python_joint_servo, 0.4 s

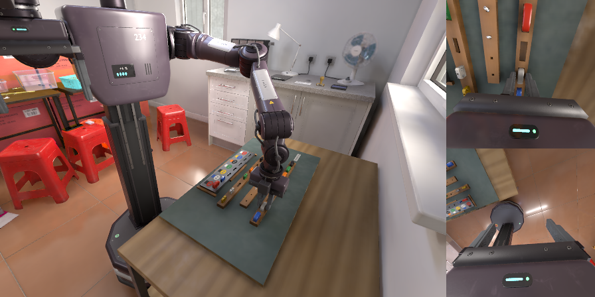R joints -9 138 37 124 -74 49 151, 373 -240 422, 0 0 -100, 0 -100 0, 110. L joints 84 23 -115 61 -63 8 57, 578 192 43, 0 0 -100, 96 26 0, 21. Torso joints 732. Base. Camera 841 -242 536, -64 58 -50, 66 75 3
right.servo_j([-0.160, 2.405, 0.644, 2.157, -1.290, 0.860, 2.640])
right.gripper.move(0.110)
left.servo_j([1.467, 0.398, -2.015, 1.063, -1.091, 0.144, 0.988])
left.gripper.move(0.021)
torso.move(0.732)
base.move(0.000, 0.000, 0.000)

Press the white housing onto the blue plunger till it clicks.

left.servo_j([1.467, 0.397, -2.015, 1.062, -1.092, 0.145, 0.988])
left.gripper.move(0.000)
